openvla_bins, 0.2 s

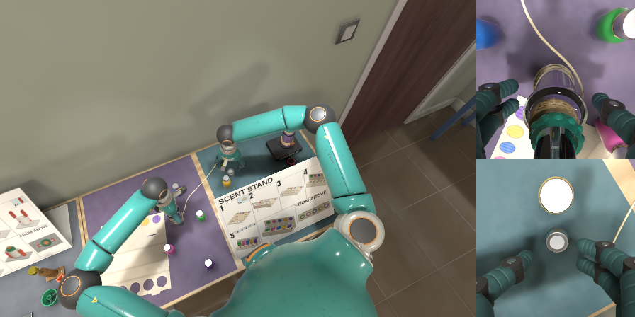R -30 34 1082, 3 49 87, -97 -18 14, 44, tips 0 -31 146, 12 30 147, -12 30 147. L -239 205 979, 3 49 87, 60 69 -41, 78, tips 0 48 146, 12 -47 146, -12 -47 147. Base. Camera 1022, -3 -49 -87

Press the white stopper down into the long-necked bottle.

128 128 128 128 128 128 89 128 128 128 128 128 128 128 128 128 128 129 129 128 128 128 157 128 128 128 128 128 128 128 128 128 128 128 128
